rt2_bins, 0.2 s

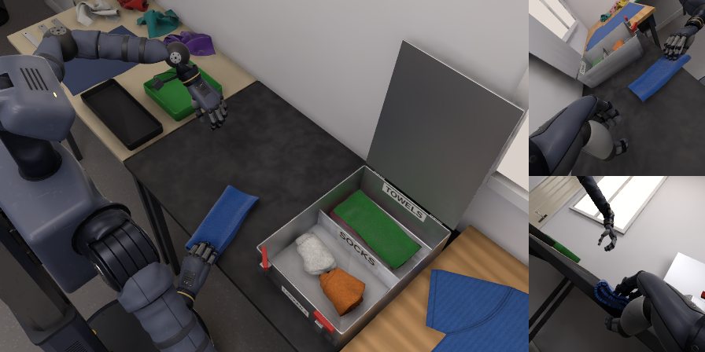R 291 -98 797, 71 38 -59, 52 28 81, 37, tips 15 23 125, 21 75 126, 4 74 126, -13 72 122, -28 72 109. L 540 154 973, 0 0 -100, -15 99 0, 30, tips 15 -24 124, 21 -69 125, 4 -69 125, -12 -70 122, -28 -71 110. Base. Camera -37 -738 2062, 41 45 -79, 73 -68 -1

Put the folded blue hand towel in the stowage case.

0 129 129 130 128 126 128 183 128 131 127 128 123 127 128 125 128 128 128 128 128 126 128 128 128 128 128 128 128 176 128 128 128 128 128 128 128 128 128 128 128 128 128 128 128 128 128 128
